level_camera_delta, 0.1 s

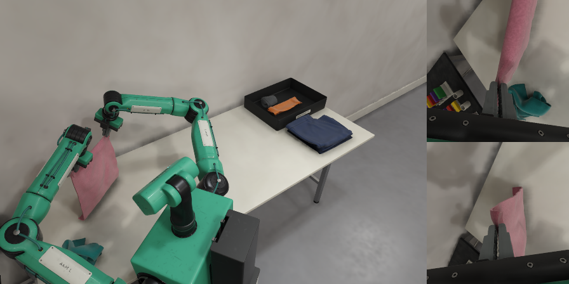R -522 850 1068, -41 90 13, 87 43 -23, 4. L -586 848 845, -41 90 13, 87 43 -25, 4. Base. Camera 2039, -2 65 76, 100 3 0

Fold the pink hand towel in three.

R526478496501511506502 L505478501502509507496 B500500500
